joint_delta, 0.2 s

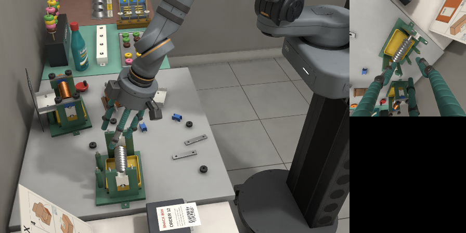R joints 6 -31 49 96 -46 23 68, 697 134 165, 39 -6 -92, 22 98 3, 65. Torso joints 804. Base. Camera 648 866 821, -12 -76 -64, -99 16 0

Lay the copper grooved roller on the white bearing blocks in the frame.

R522550497488604533418502
